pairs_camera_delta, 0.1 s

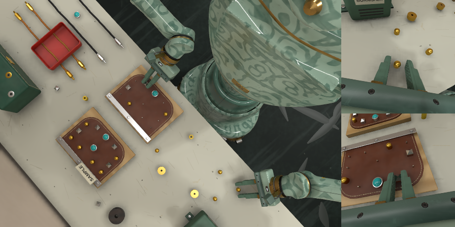R -82 -109 1106, -56 57 59, -67 -74 8, 13. L 241 263 1084, -75 23 62, -21 -97 10, 30. Base. Camera 1125, -1 -10 -99

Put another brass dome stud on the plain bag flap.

R: position x=+0 y=+0 z=+2 rotation rx=+0.0 ry=+0.1 rz=+0.0 grip=-13 | L: position x=-1 y=+1 z=+2 rotation rx=-0.1 ry=+0.0 rz=-0.1 | base forward=+0 left=+0 turn_left=+0.0
